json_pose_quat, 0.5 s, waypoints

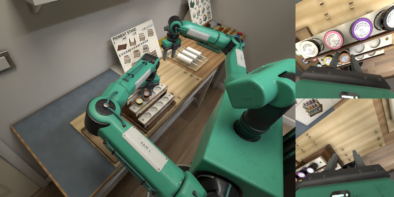R 497 -480 220, -1 0 -100, -52 -86 0, 52. L 487 -184 153, 0 1 -100, -66 -75 0, 37. Camera 217 407 832, 27 -62 -74, -87 -48 8
{"right": {"position": [0.497, -0.480, 0.220], "rotation": [0.001, -0.963, 0.269, 0.003], "gripper": 0.052}, "left": {"position": [0.487, -0.184, 0.153], "rotation": [0.003, -0.935, 0.354, 0.003], "gripper": 0.037}}

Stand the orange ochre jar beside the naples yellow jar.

{"right": {"position": [0.497, -0.479, 0.220], "rotation": [0.000, -0.963, 0.269, 0.003]}, "left": {"position": [0.486, -0.183, 0.145], "gripper": 0.027}}
